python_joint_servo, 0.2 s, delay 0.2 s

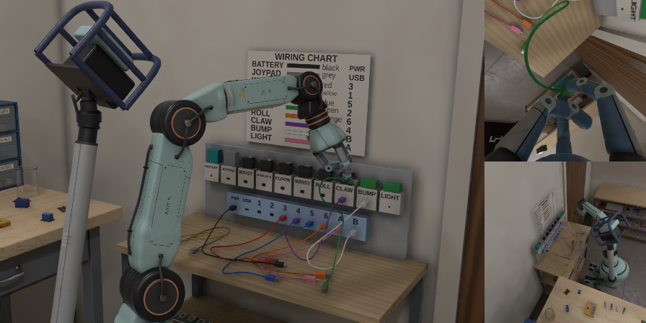R joints 30 -5 78 -11 74 42, 419 -269 291, 16 -42 -89, 32 -84 45, 20, tips 0 28 100, 13 2 142, -13 2 142. Torso joints 48. Base. Camera -942 -800 652, 83 51 -22, 53 -85 1
arm.servo_j([0.524, -0.084, 1.368, -0.184, 1.292, 0.735])
arm.gripper.move(0.020)
arm.move_thumb(0.000, 0.028, 0.100)
arm.move_index(0.013, 0.002, 0.142)
arm.move_middle(-0.013, 0.002, 0.142)
torso.move(0.048)
base.move(0.000, 0.000, 0.000)

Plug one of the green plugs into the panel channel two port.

arm.servo_j([0.690, -0.076, 1.218, 0.097, 1.361, 0.145])
arm.gripper.move(0.005)
arm.move_index(-0.004, 0.001, 0.132)
arm.move_middle(0.005, 0.001, 0.133)
